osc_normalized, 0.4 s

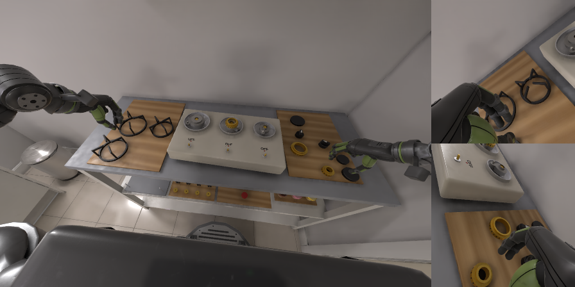R 391 -424 85, -1 1 -100, 77 64 0, 55, tips 15 12 125, 24 82 125, 6 82 125, -10 40 66, -21 39 59. L 401 380 196, 0 0 -100, -100 -1 0, 13, tips 15 -33 124, 24 -61 125, 6 -61 125, -10 -40 66, -21 -39 59. Base. Camera 94 7 545, 59 6 -80, 10 -99 0

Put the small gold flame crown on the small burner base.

[0.008, 0.026, -0.158, 0.001, 0.000, 0.006, -0.15, 0.000, 0.000, 0.000, 0.000, 0.000, 0.000, 0.000, 0.000, 0.000, 0.000, 0.000, 0.000, 0.000, 0.000, 0.000, 0.000, 0.000, 0.000, 0.000, 0.000, 0.000, 0.74, 0.000, 0.000, 0.000, 0.000, 0.000, 0.000, 0.000, 0.000, 0.000, 0.000, 0.000, 0.000, 0.000, 0.000, 0.000, 0.000, 0.000, 0.000]
